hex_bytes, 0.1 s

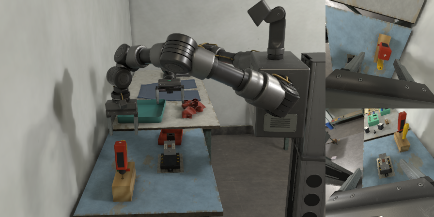R 13 482 1497, -2 57 -82, -100 0 2, 110. L -169 477 1126, 0 100 -2, -100 0 2, 83. Base. Camera 749, -2 33 94, 100 5 0

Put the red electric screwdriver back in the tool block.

80080080080080080000E7FD79D7E7800800800009800800800
